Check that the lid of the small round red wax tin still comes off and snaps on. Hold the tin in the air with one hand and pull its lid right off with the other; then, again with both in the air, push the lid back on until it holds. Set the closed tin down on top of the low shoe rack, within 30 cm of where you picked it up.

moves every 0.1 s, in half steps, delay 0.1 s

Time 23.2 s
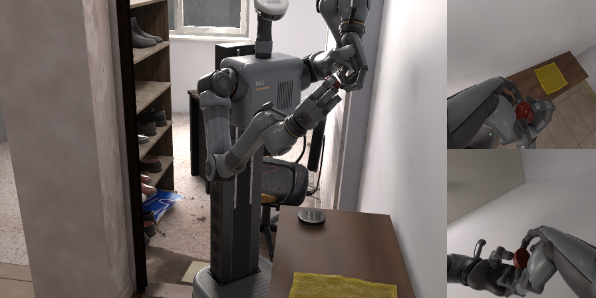C522 R571567534572437528502461408022t516520607i526572608m506545563r486543556e499661605 L569569533430564469429436530019t516479608i526431609m506456568r487459561e602569633

hold
Lt503484494i499514493r500500499
hold
Lt503483493i499515492
hold
Lt503481493i499517492m500500499r500499499
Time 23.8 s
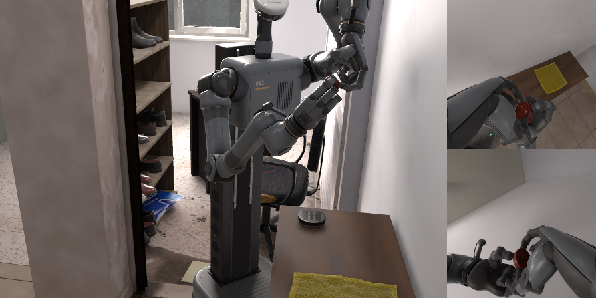C522 R571567534572437528502461408022t516520607i526572608m506545563r486543556e499661605 L569569534430564469429436530019t517479609i526431609m506456566r487458559e602570633

L502498501
hold
L502498501t503480492i498518491m500499499r500500499
hold
Lt504478491i499519490
hold
Lt504477490i499520489m500500499
hold
R498502499
R498504499t506520493i499482493 Lt504476490i498521489m500500499r500499499
R498504499
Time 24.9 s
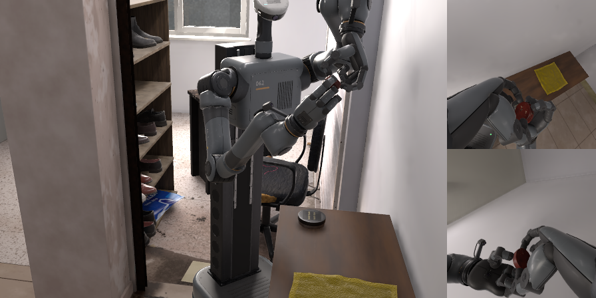C522 R571567534572437528502461408022t516520607i526572608m506545563r486543556e499661605 L569569534430564469429436530019t516479609i526431609m506455564r487458558e602569633

R496504499
R494504498
R494504498
R494506498
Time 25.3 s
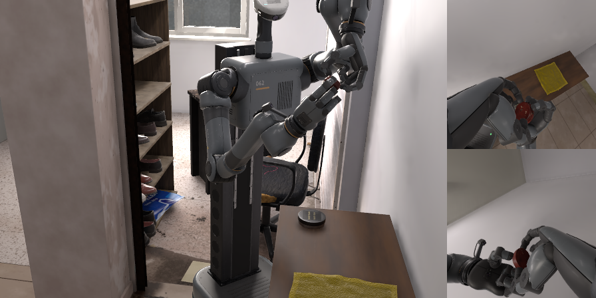C522 R571568534572437528502461408022t518520607i526572609m506545563r486543556e500661605 L569569533430564469429436530019t516479609i526431610m506455564r486457557e602569633

R494506498
R493506497
R493506495
R491506495
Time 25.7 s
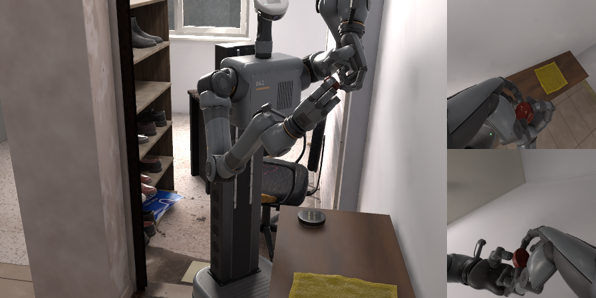C522 R571568534572437528502461408022t518520607i526573609m506545563r486543556e500661606 L569569533430564470429436530019t516479609i526432610m506455564r486457557e602570633

R491508495
R491508496
R493506497i498480491 Lt504477490i499519489
R496504500 Lt501490498i499507499
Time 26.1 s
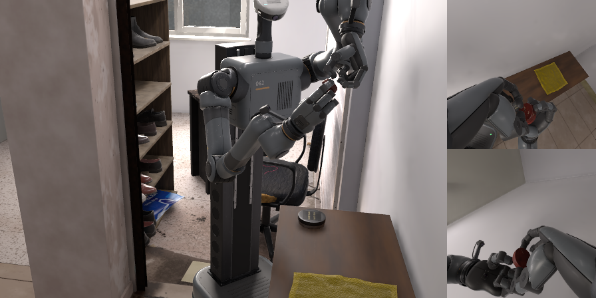C522 R569569533572437528501461408022t518521607i526573609m506545563r486543556e500662607 L569569534430564469429436530000t519462602i525448601m506455564r486457557e602569633

R494506498t503519494 Lt498514506i500492507m500501502r500501502
Lt498510505i500498506m500501511r500503510
Lt499507504i500500505m500501511
Lt500501501
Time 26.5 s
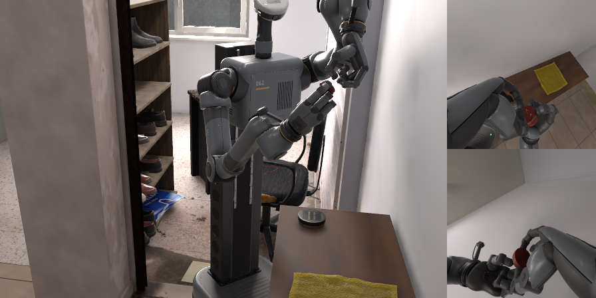C522 R568570533572437528502461408022t518521607i526573609m506545563r486543556e500662607 L569569534430564469429436530001t518467606i525444607m506456567r487458559e602569633

Lt500497500i499505500
Li501494500
Lt500504500i501487500
Lt500511500i502482500
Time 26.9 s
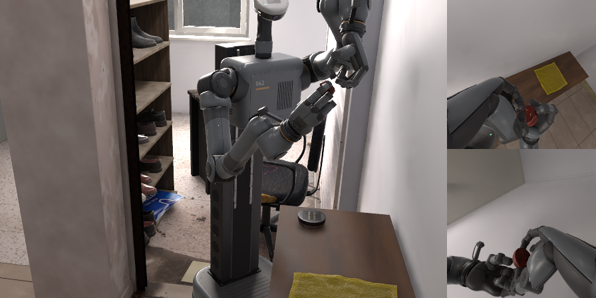C522 R568570533572437528502461408022t518521607i526573609m506545563r486543556e500662607 L569569534430564469429436530000t517467607i524448609m506456575r487460567e602569633

Lt500515501i502482500
hold
Lt500507500
hold
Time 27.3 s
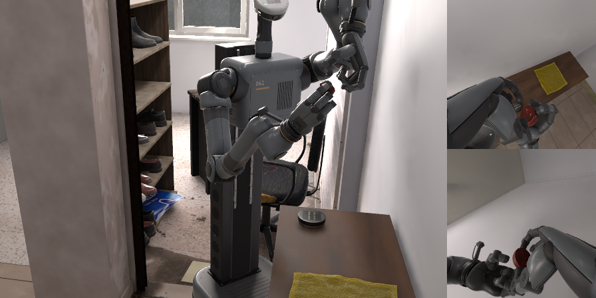C522 R568570533572437528502461408022t518521607i526573609m506545563r486543556e500662607 L569569534430564469429436530022t517480608i526427609m506456575r487460567e602569633

hold
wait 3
R502498501
R504496501t503519495
R506492502 L498500499501500498500
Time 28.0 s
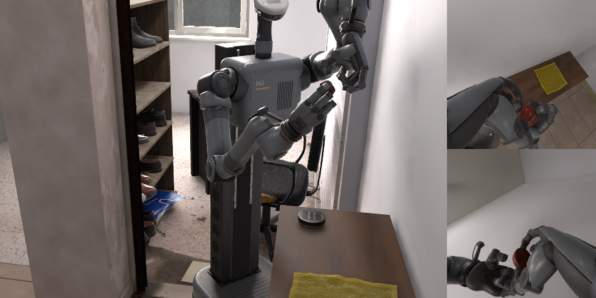C522 R568570533572437528502461408022t518521607i526573609m506545563r486543556e500662607 L569569534430564469429436530026t517483608i527424609m506456575r487460567e602569633

R509490504 L497502501
R509490505 L496502500499498497500
R509490505 L498502499499498497500
R507492503 L498500499
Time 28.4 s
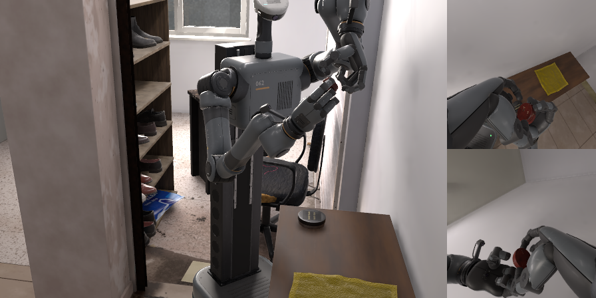C522 R570568534572437528502461408022t517520607i526573609m506545563r486543556e500661606 L569569533431565469428437529026t517483608i527424609m506456575r487460567e602569633

R506494502
hold
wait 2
Lt500495500i499505500
hold
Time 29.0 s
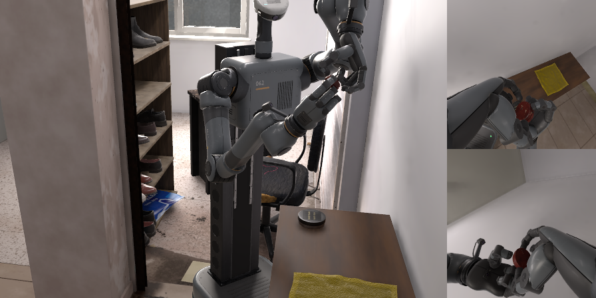C522 R571567534572437528502461408022t517520607i526573609m506545563r486543556e499661605 L568569533431565469427438529026t517483608i527424609m506456575r487460567e601569633

R500500500 Li500505500
Lt500502500i499505500
Li499505500
Lt500499499i500503498
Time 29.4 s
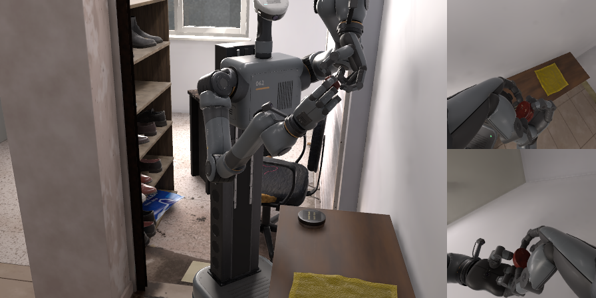C522 R571568534572437528502461408022t517520607i526573609m506545563r486543556e499661605 L568569533431565469427438529020t517479608i526430609m506456575r487460567e601569633

Lt500497499i500503498m500500499r500500499
Lt501495499i500503498m500500498r500500498
Li499505499m500500497
Lt500496499r500500498
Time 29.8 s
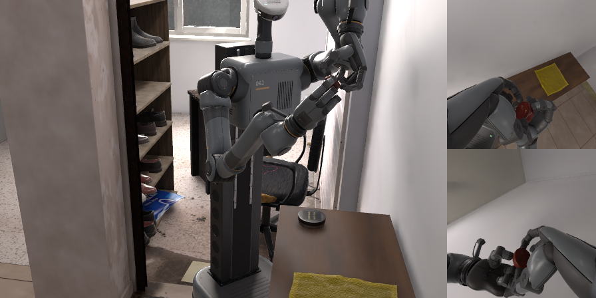C522 R571567534572437528502461408022t517520607i526573609m506545563r486543556e499661605 L568569533431565469427438529019t517479607i526431609m506456574r487460566e601569633

Lt500495499i499507498m500500498r500499498
Lt500494499i499508497
Li499509496m500500498r500499498
Lt501493498i499510496
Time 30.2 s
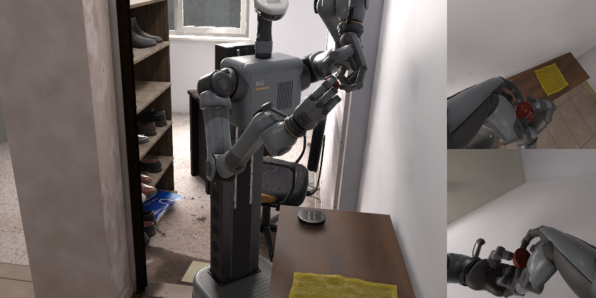C522 R571568534572437528502461408022t517520607i526572609m506545563r486543556e499661605 L569569533431565469427438529019t517479608i526431609m506456571r487459563e601569633

hold
Lt501491498i499511496m500500499r500500499
hold
Lt501490497i499512495m500500499
hold
Lt501489496i499513494m500500499r500500499
hold
Lt502487496i499514494m500500499
hold
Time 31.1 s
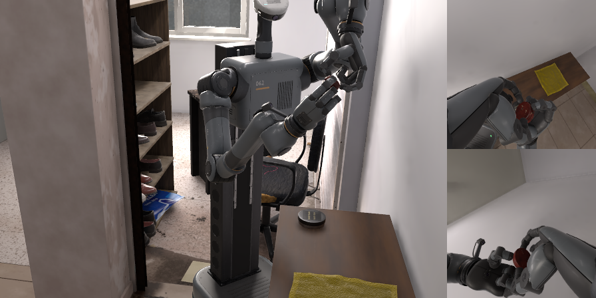C522 R571568534572437528502461408022t517520607i526572609m506545563r486543556e500661605 L569569533431565469427438529019t517479608i526431610m506456568r487459561e601569633

Lt502486495i499515493m500500499r500500499
hold
Lt502485495i499516492
hold
Lt502484494i499517491m500499499r500499499
hold
Lt502483494i498518491m500500499
hold
Lt503481493i499520490m500500499r500500499
L499500502
hold
Lt503480492i498521488m500500499r500500499
hold
